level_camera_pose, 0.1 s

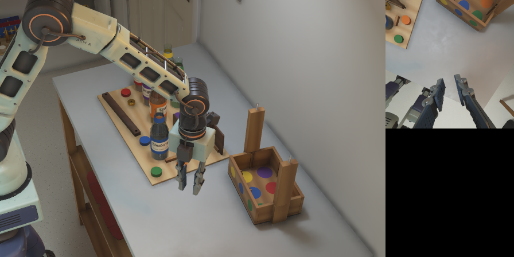R 21 1095 979, -1 100 0, 92 1 -40, 26. Base. Camera 1309, 2 68 73, 100 -3 0
R505774495499600500592501460026 B500500500

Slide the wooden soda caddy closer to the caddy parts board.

R513779502500600500597500475026
